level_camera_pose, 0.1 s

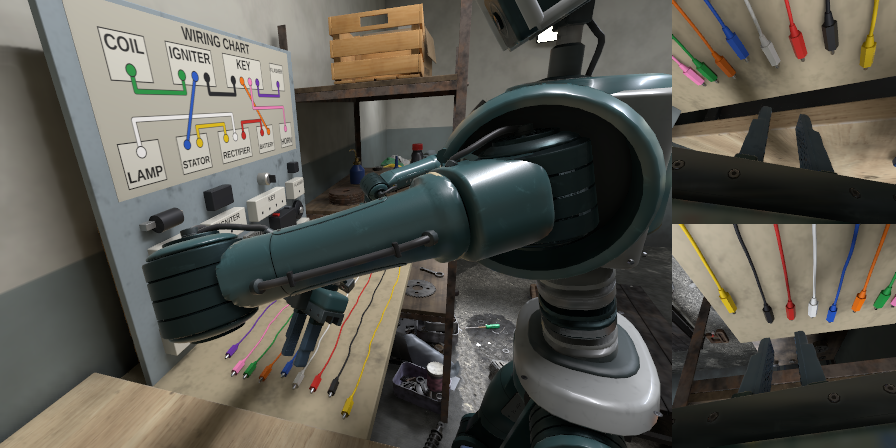R 122 384 1020, 15 84 52, -97 4 22, 24. L -93 382 462, -39 84 -37, 64 -4 -77, 28. Base. Camera 471, -2 32 95, 100 6 0
R531596505515584552403504522024 L477595366461584463564496423028 B500500500

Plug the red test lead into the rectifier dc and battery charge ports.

R530602512518582554405501530024 L483601371460582460570500428028
